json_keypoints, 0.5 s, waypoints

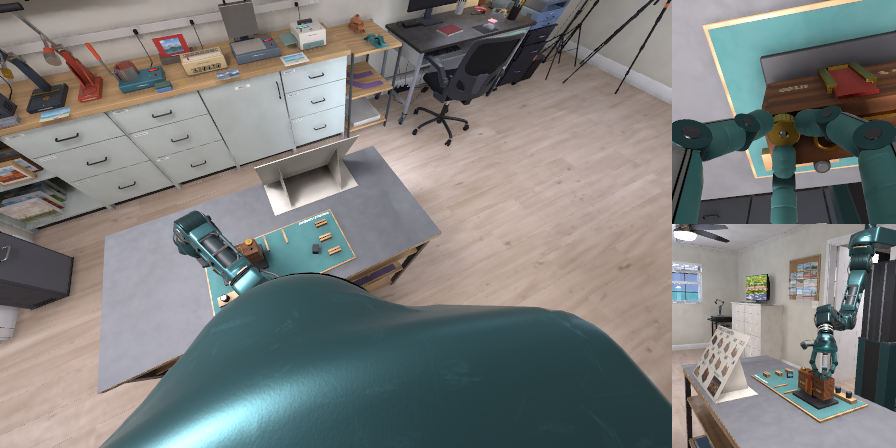R 511 271 139, 0 0 -100, -58 -82 0, 20, tips 0 -18 152, 16 9 152, -16 10 152. Base. Camera 91 -23 858, 46 -18 -87, -35 -94 0
{"arm": {"points": [511.4, 271.2, 258.5, 522.7, 287.3, 138.5, 499.6, 254.5, 138.6], "thumb": [0.0, -17.9, 151.9], "index": [15.6, 9.0, 151.7], "middle": [-16.5, 9.5, 151.8]}, "base": [0.0, 0.0, 0.000]}

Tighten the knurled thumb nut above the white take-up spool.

{"arm": {"points": [511.1, 271.2, 261.2, 519.0, 292.2, 141.2, 502.8, 250.2, 141.2], "thumb": [0.0, -20.7, 152.1], "index": [17.5, 10.5, 151.9], "middle": [-18.8, 10.7, 152.0]}}
